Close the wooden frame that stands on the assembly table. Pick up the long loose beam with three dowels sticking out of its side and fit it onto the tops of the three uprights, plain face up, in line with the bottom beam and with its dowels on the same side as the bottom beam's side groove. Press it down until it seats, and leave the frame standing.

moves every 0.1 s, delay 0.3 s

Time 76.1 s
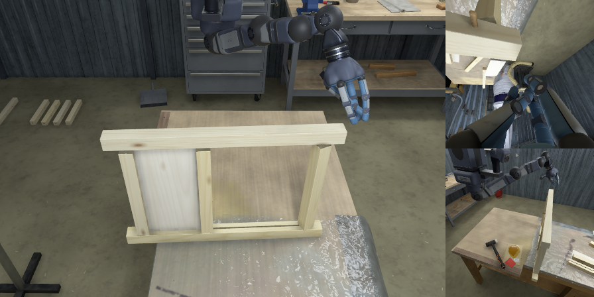C539 R578642461529582451582452469000t500520638i507503649m499522654r496502649e524617539

Rt500483514i509498392
Rt500482523i514496401m502503386r484508393
Rt500481537i517495418m501510393r479506407
R500504498500501501500t500485556i522497444m492524408r477504425
R499510494501501502500t500491559i516497454m490523417r475503428
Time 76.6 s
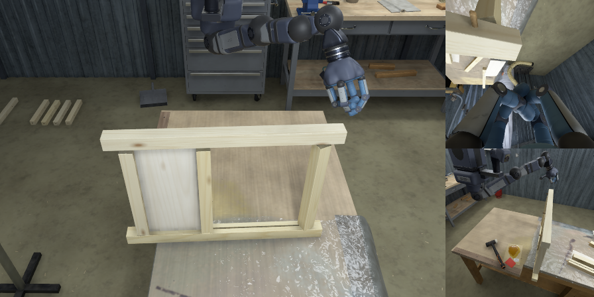C539 R578642461529582451582452469000t500516594i485507606m500494630r516495613e524617539

R499516493502501503500t500490561i516498457m491523418r475503428
R499519495502501503500t500493559i517498456m491525417r476503430
R500522498502501503500t500490561i518499456m491523418r478503428
R501521500503500502500t500493559i519499457m492522419r473503428
R502519502503500501500t500490559i516499459m493522419r474503429
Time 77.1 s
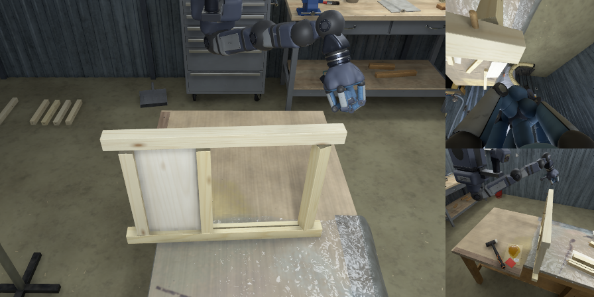C539 R578646459527583452583454467000t500505571i487504567m510481606r516498590e526622537

R501515503503500501500t500492558i519500458m493525418r475503429
R500512503503499500500t500489560i518500460m493523418r471504428
R501508503t500487561i517500459m494522419
R500509502501500500500t500489559i519501459m495524418r473504429
R500513500t500486562i517500461m496524418r474504428
